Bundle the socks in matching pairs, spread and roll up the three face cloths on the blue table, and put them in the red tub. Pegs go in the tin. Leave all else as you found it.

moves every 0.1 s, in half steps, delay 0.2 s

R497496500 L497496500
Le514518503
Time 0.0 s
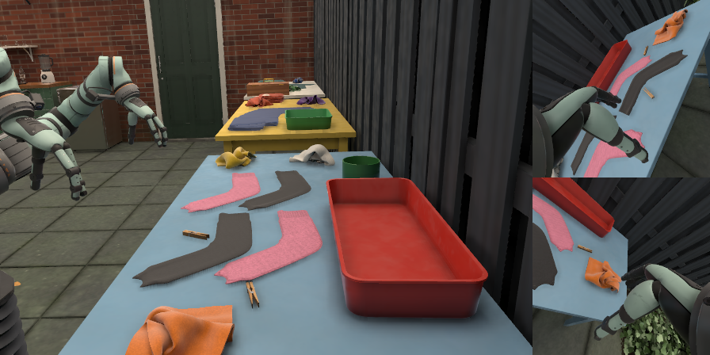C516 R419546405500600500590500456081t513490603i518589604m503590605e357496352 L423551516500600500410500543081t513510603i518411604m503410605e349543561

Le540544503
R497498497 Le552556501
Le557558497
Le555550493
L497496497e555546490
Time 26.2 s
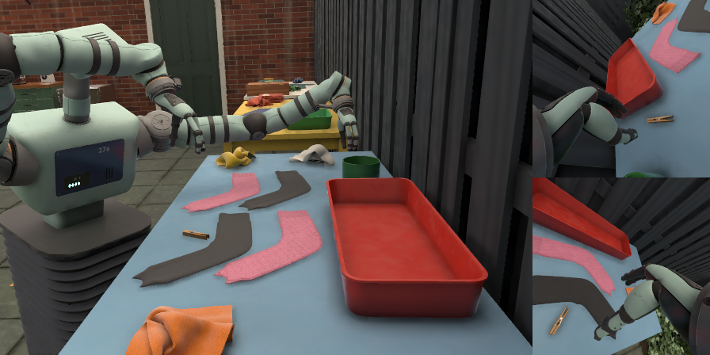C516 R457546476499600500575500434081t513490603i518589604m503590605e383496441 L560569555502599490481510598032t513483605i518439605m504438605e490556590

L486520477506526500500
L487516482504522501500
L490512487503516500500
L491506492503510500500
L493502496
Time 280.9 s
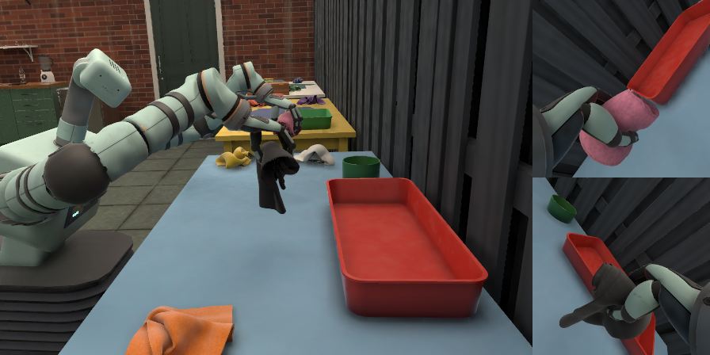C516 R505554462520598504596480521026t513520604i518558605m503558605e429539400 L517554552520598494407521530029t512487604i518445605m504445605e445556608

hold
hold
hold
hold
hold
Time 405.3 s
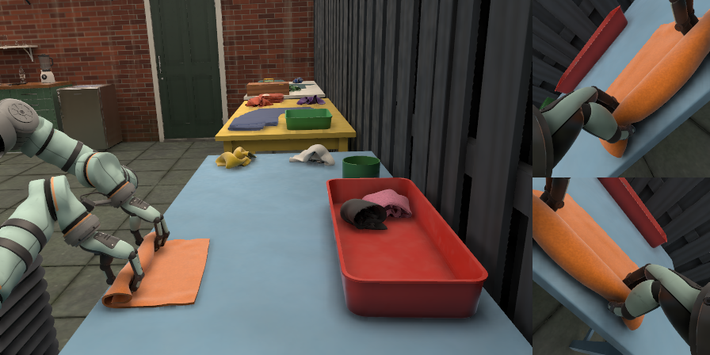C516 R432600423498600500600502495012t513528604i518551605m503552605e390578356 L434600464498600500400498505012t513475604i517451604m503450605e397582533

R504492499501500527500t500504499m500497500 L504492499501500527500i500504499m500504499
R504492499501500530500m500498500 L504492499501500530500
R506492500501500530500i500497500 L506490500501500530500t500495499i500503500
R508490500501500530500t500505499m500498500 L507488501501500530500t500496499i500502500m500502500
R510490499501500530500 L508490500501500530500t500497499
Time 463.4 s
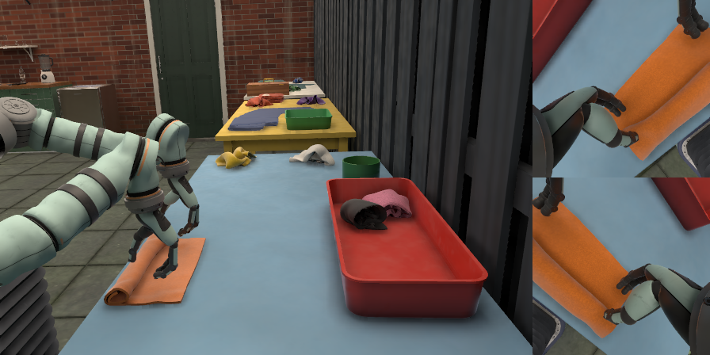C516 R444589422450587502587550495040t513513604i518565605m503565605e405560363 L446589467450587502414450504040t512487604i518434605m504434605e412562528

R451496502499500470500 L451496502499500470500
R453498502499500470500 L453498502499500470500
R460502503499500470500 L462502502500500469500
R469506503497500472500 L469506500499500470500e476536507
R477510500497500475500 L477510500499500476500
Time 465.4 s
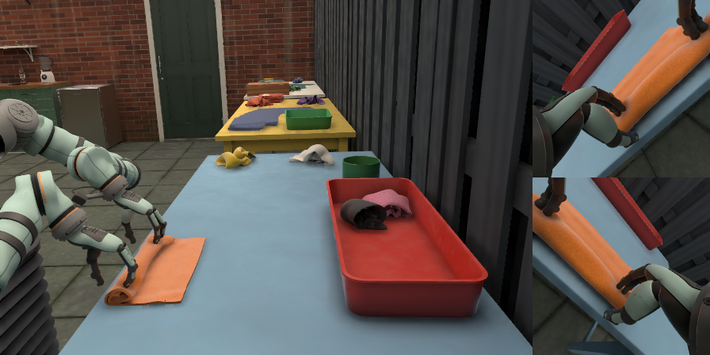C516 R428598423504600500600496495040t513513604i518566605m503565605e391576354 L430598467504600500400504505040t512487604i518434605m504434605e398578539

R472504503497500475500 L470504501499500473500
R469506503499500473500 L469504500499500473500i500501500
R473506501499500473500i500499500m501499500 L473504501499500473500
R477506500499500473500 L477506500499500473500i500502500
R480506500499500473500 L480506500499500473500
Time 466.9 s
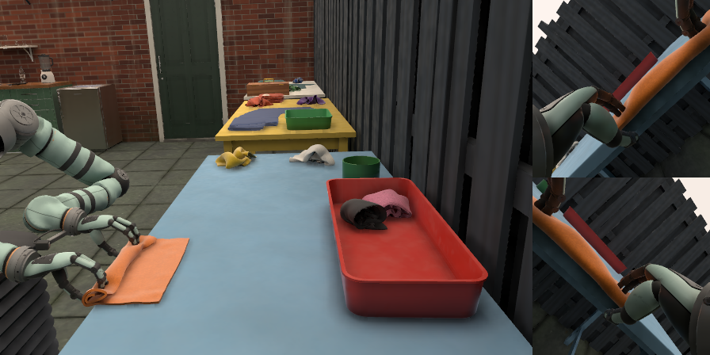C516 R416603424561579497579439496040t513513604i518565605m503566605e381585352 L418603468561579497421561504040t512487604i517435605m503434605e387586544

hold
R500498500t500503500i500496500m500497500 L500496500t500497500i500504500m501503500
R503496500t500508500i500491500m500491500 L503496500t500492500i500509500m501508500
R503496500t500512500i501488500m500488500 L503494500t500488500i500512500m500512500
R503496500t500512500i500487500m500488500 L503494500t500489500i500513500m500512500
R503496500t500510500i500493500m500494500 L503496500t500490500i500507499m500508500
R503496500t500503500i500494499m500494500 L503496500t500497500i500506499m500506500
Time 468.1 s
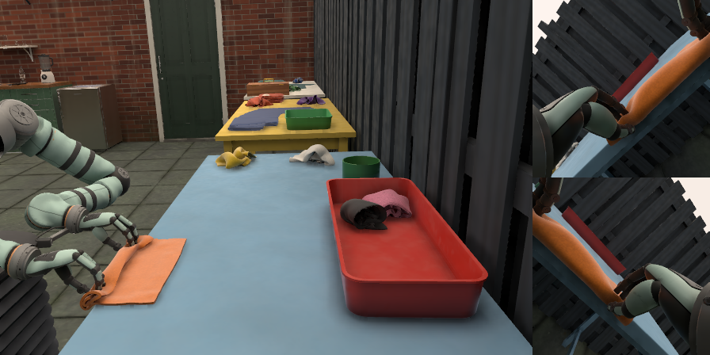C516 R418601424562579497579438496013t513526605i518551605m503551605e382584352 L420601468561579497421561504012t513474605i518449605m503449606e388585544

R506496500i499492498 L503494500
R506496500i500493498 L503496500
L503496500
R501496499 L503496500
hold
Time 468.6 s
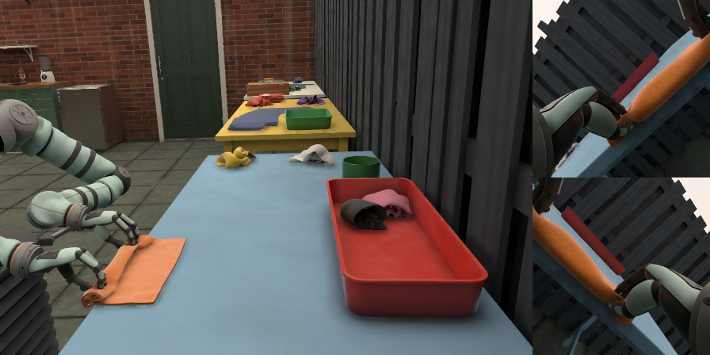C516 R419600424561579497579438496008t513528604i518548605m503550604e382584352 L421600468561579497421561504006t513470604i517452605m503451605e388585544

hold
hold
hold
R500496500501500504500 L501494499500500503500
R503490500501500510500 L504490499500500508500
R507486499500500514500e510490499 L506488500500500514500
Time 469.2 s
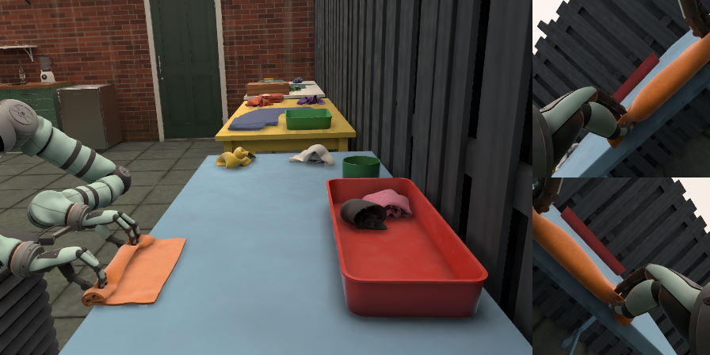C516 R419600424561579497579439496008t513528604i518548605m503550604e383583352 L421600468561579497421561504006t513470604i517452605m503451605e389584544

R508484500500500520500e511490500 L508484500501498518500
R510484499501500527500e508494503 L513482499501498524500e510498490
R513484499501500530500e507496504 L513484499501500530500e511498489
R513484499503500531500e509498508 L513486499502500533500i500506498e507502487
R511484500503500531500e510498510 L511486500500500531500e508504483
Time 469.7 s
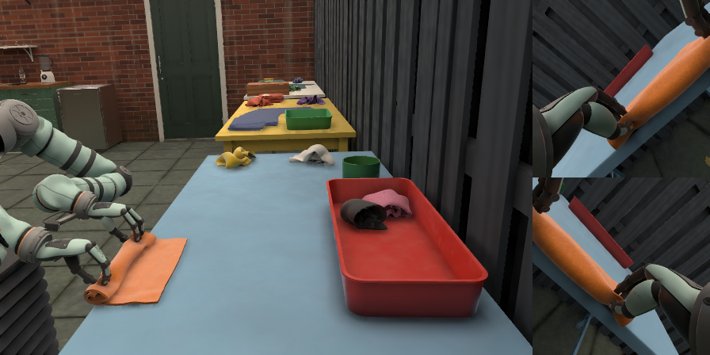C516 R422597423542591498591458496007t513528604i518547605m503549604e384582352 L424597467542591498409542504006t513470604i517452604m503452604e390585542

R511488500502500533500e513496513 L511486500501500530500e510502482
R514490500502500533500 L513488499503500531500e511502477
R514490500502500533500 L513492499502500533500i500505499e514498477
R513492499500500531500 L513494499502500533500t501492498e518492482
R513496499500500531500 L514494500502500533500e531472491
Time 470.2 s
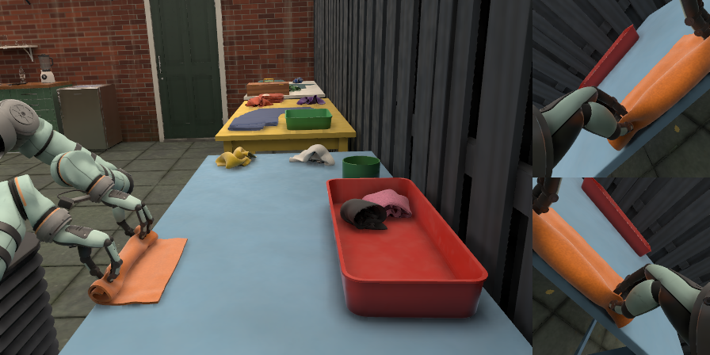C516 R425595423515599499599485495007t513528604i518547605m503549604e387581355 L427595467516599499401516505006t513471604i518453604m503452604e392586537

R514496500502500533500 L514494500502500533500t501493498e541452504
R514496500503500531500 L514496500502500533500t501494498i499503499e542444508
R514496500503500531500e524468501 L516496499502500533500t501495499e535446507
R516496499502500533500e527458499 L516496499500500531500t501496499i500502500m500500501
R516496499502500533500 L516496499500500531500t501497499i500501500
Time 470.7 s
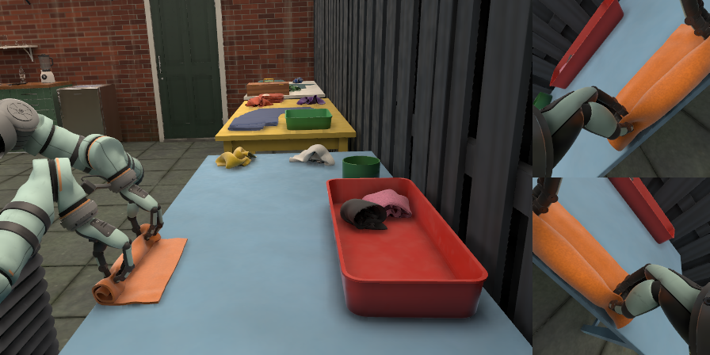C516 R429595423481598501598519495007t513528604i518546605m503549604e395574357 L431595467481598501402481504006t512472605i518453605m503453604e403573536

R516496499502500533500 L514496500502500533500
R517498500503500531500 L517498500502500533500
R517498500503500531500t501510497 L517500500502500533500
R516500499502500533500 L517500500500500531500t500497500
R516502499503500531500 L517500500500500531500
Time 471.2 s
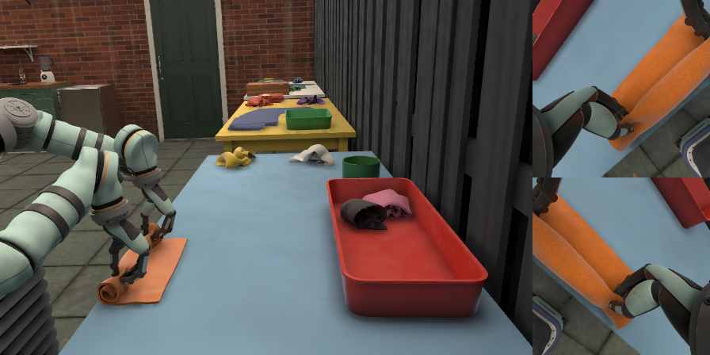C516 R432594423454589502589546496006t513528604i518546605m503548604e399567358 L435594467454589502411454504007t512472604i518452605m503452605e407567534

R517502500503500531500 L516502499501500530500e515490470
R518504499500500531500 L517504497501500530500
R518506499501500530500e517492534 L518506499501500530500m500501500
R516506499501500527500e513496532 L516506501501500527500
R510504499501500521500 L511504500501500521500
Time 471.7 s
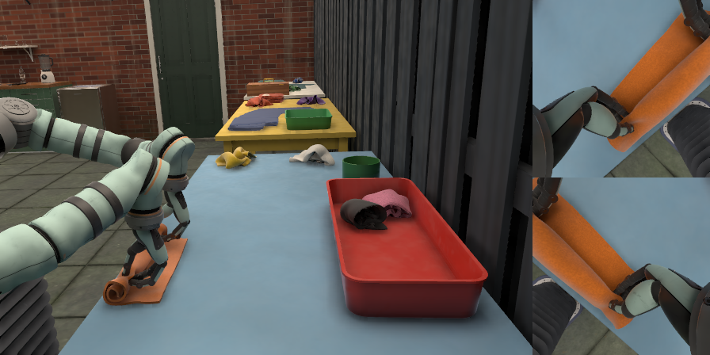C516 R438596423427568504568573497006t513529604i518546605m503548604e405561366 L440596467427569503431427503007t512472605i518452605m503452605e413561526

R507502499500500514500 L507502499501500516500e510482479
R504500501501500510500 L504500501501500510500
L501498501
R499498499
hold
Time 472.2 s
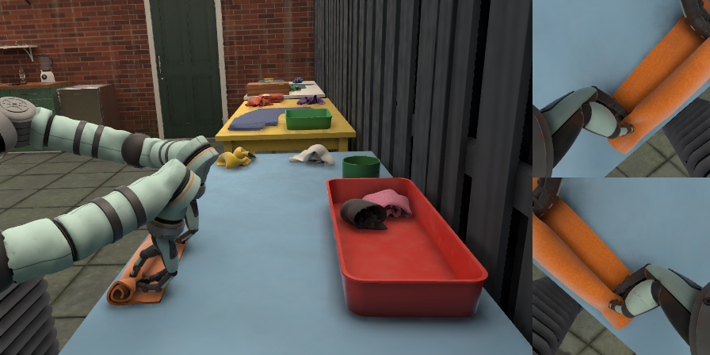C516 R440597423418557504557582498006t513529604i518546605m503548604e407559370 L442597467419558504442418502007t512472605i518452605m503453605e415558522

hold
R497496500499500493500 L500496500499500493500
R500494500497500486500t500506498i500498499m500500501 L500494500499500487500t501497499i500501500m501500500
R501494499499500484500t500499500i500505500m500505501 L500494500499500484500t501502499i500496500m500495500
R501494499500500483500t500497500i500506500 L501496501500498483500t501499499i500498500m500497500
R501494501499500482500t499491501i500511501m500509501 L501496501500498483500t500505500i500493500m500492500
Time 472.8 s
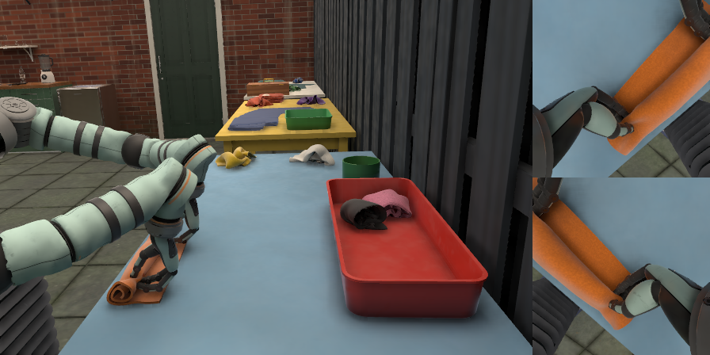C516 R440597423422562504562579497006t513529604i518547605m503549604e407559369 L442596467422562504438421503007t512472605i518452606m503453605e414558523

R501496501497500483500t500491501 L500494500499500484500t500507500i500492500m500492500
R500496500499502484500t500495500i500505500m500504500 L500496500499500484500
R500496500500500486500 L500496500499500484500
R500496500499500490500 L500496500499500490500t500501500i500499500
R499496499
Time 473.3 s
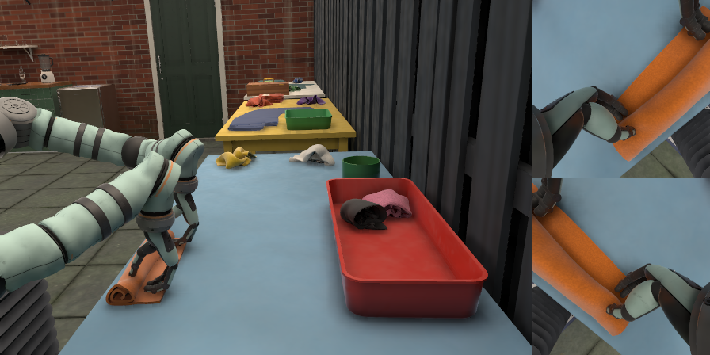C516 R441597423432574503574568496025t513520605i518558606m503558605e405562367 L444597467432573503427432503023t513478605i518443606m503443605e413561526

hold
L497496500
hold
hold
R501496504501500504500 L501496496501502504500
R506496508503498508500 L506496491501502507500
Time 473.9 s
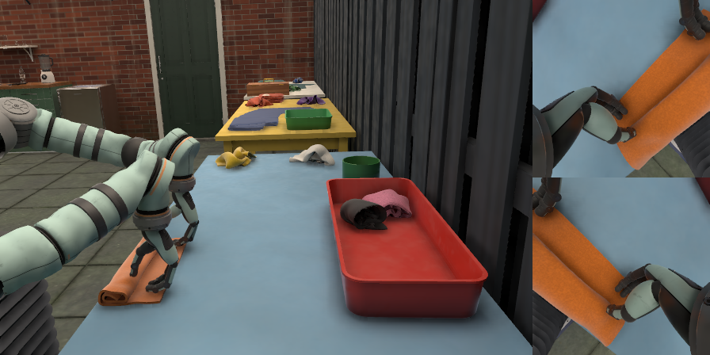C516 R442596423436576503576564495025t513521604i518558605m503558605e405562366 L444596467435576502424435504025t513480605i518442606m503442605e412562527

R507492507 L506492491
R504484504501500499500 L504484493
R500466503500500486500 L500466497500500486500
R496454501499500473500 L497454500499500473500
R492462500500500469500 L492462500499500470500
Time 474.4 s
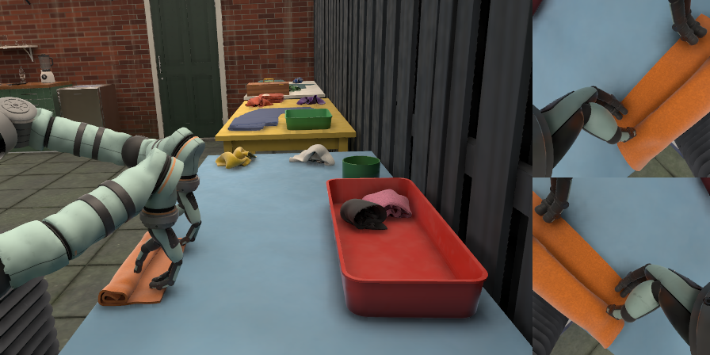C516 R444595424433574503574567497025t513521604i518558605m503558605e406561368 L445595465433574503426433504025t513480605i518442606m503442605e414559524

R489478500500500472500 L487478501499500470500e492512517
R479490501500500475500t500499500 L479490501499500473500e487520518
R466496503499500476500 L465496502499500476500e486518523
R456496502499500476500 L453496502499500476500e485514524
R448496502499500476500 L446498503500500477500e485512524
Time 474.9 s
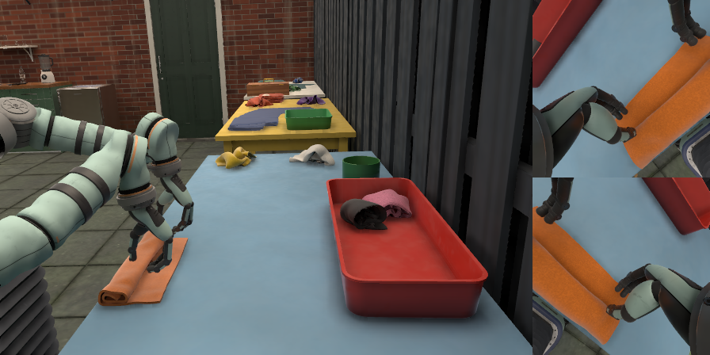C516 R442588424455589503589545497025t513521604i518558605m503558605e404560362 L444588465455589502411455505025t513480605i518442606m503442605e412559531

R446496503499500476500 L446498503500500477500
R451500502499500479500 L451498502499500476500
R459502502499500476500e489514489 L456502502499500476500
R466504503499500473500e487522496 L465504502500500475500
R473508501499502476500e486524497 L473508501500500475500
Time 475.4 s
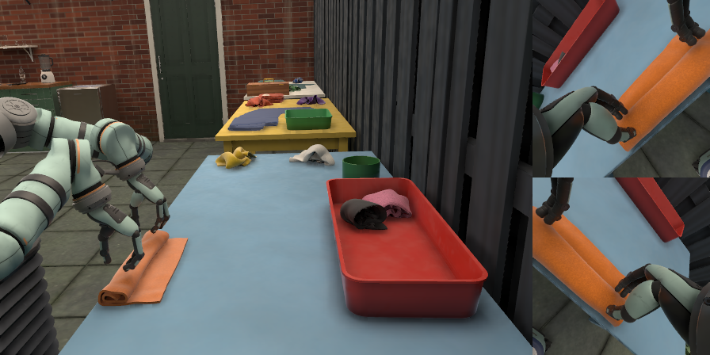C516 R429589425477597502597523496026t513520604i518558605m503558605e400562355 L431589466478597501403478505025t513480605i518442606m503442605e408561538

R480512500499502479500 L480512500499500479500
R486512500499500482500 L486512500500500483500
R490508501499500487500 L489508500500500489500
R493502501 L494502500500500494500
hold
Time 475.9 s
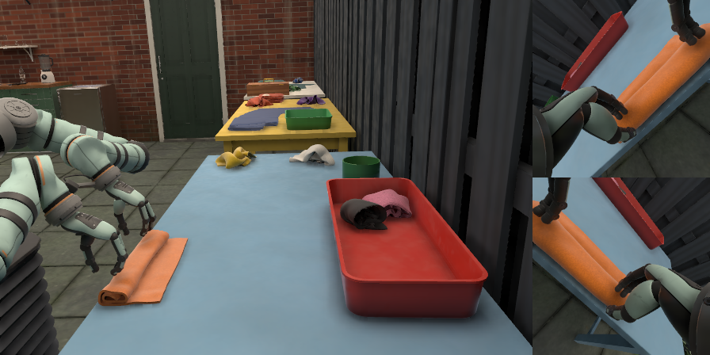C516 R424592425500600501600501495026t513520604i518558605m503558605e396568354 L425592466499600500400499505025t513480605i518442606m503442605e405567539

hold
hold
R499500501 L497500500
R499504501 L497506500
R497508500 L499510499
R499510499 L500510497
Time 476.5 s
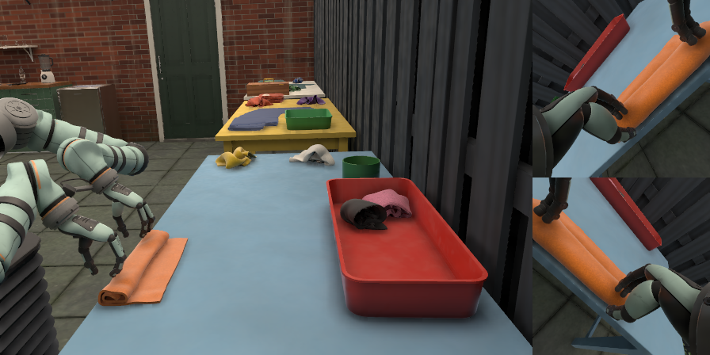C516 R423593425502600500600498495026t513520604i518558605m503558605e396569354 L425593466502600500400502505025t513480605i518442606m503442605e404568540

R504512499 L504510499
R511510500500498500500 L511510500
R517504500 L517504500
R520500500 L521498499
R521498499 L521498499
